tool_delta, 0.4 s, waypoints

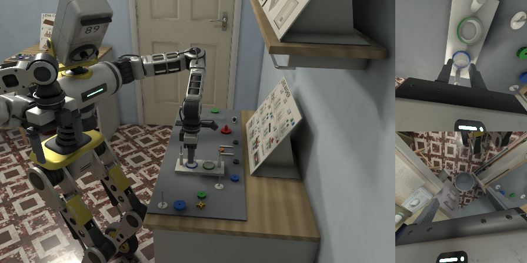R -343 459 710, 0 100 0, 49 0 87, 110. L -10 716 1051, 0 100 0, -9 0 -100, 39. Base. Camera 1539, 1 50 87, 100 -2 0

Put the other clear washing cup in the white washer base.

L500500505500500500492 B500500500
